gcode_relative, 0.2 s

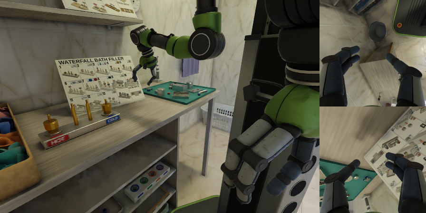R 224 -517 138, 26 -32 -91, 90 -25 35, 59, tips 0 -39 146, 12 37 147, -12 37 146. L 209 220 133, 38 0 -93, -93 0 -38, 60, tips 0 39 145, 12 -38 146, -12 -38 146. Base. Camera 382 331 314, -27 -89 -36, -95 30 -2

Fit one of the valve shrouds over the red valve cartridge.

T1 G91 G1 X-42.1 Y-30.2 Z-3.7 A5.3 B5.6 C4.5 S59.1
T2 G91 G1 X0.0 Y0.0 Z0.0 A0.0 B0.0 C0.0 S60.5
